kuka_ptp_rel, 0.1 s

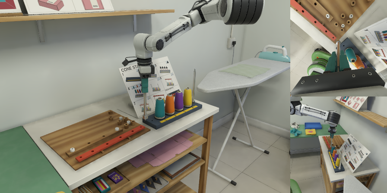R joints 62 88 -117 130 71 -71 -144, 725 -49 1014, 0 0 -100, 59 -81 0, 14. Torso joints 583. Base. Camera 218 852 1396, 45 -81 -38, -88 -48 -2

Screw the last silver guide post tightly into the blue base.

PTP_REL {A1 0.94, A2 0.69, A3 -0.53, A4 0.74, A5 -0.21, A6 0.60, A7 -3.59}
GRIP(0.0)
